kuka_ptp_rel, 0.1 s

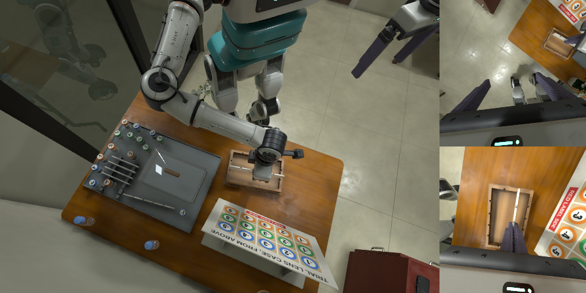R joints 80 40 -95 88 -97 78 -8, 505 -213 76, 0 1 -100, 84 -55 0, 3. L joints 106 32 -74 97 -72 112 -109, 420 133 380, 0 0 -100, 0 -100 0, 128. Torso joints 365. Base. Camera 652 -419 852, -34 15 -93, 38 93 1

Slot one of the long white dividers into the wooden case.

R: PTP_REL {A1 -0.43, A2 -0.23, A3 -0.16, A4 -0.32, A5 -0.30, A6 -0.42, A7 0.00}
R: GRIP(0.0)
L: PTP_REL {A1 -0.03, A2 0.07, A3 0.00, A4 0.01, A5 -0.01, A6 -0.01, A7 -0.06}
